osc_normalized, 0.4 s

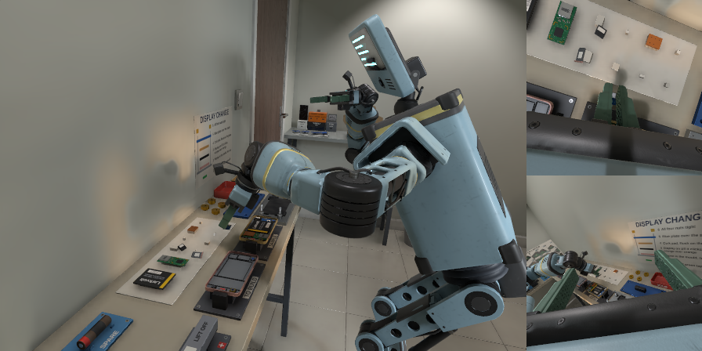R 416 -36 369, 50 86 -7, 85 -51 -11, 110. L 460 477 68, 42 19 -89, 42 -91 0, 8. Base. Camera -43 1112 459, 50 -81 -30, -85 -53 4

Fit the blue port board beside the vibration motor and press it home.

[0.000, 0.000, 0.000, 0.000, 0.000, 0.000, -1.00, -0.169, 0.097, 0.003, -0.006, -0.004, -0.725, 0.90, 0.000, 0.000, 0.000]
